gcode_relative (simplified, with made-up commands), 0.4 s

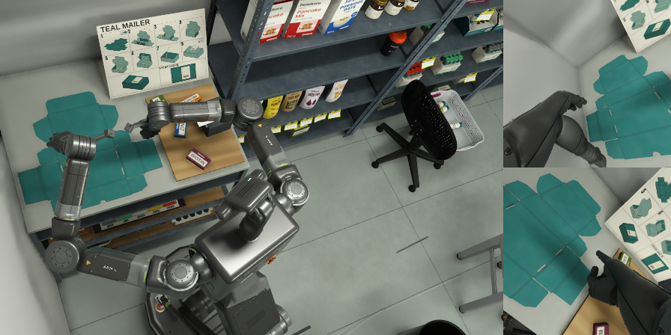R 506 -18 983, -42 7 -91, 89 -15 -42, 0, tips 26 84 87, 27 146 95, 5 40 64, -10 38 58, -21 37 54. L 554 256 1114, -8 10 -99, -100 4 8, 96, tips 15 12 123, 21 -106 124, 4 -106 125, -13 -107 122, -28 -104 102. Base. Camera -145 512 2620, 20 -42 -88, -62 -75 22

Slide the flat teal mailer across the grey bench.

T1 G91 G1 X-0.2 Y-4.1 Z-27.8
T2 G91 G1 X51.8 Y36.5 Z-71.3 A4.8 B2.9 C2.2 S96.0
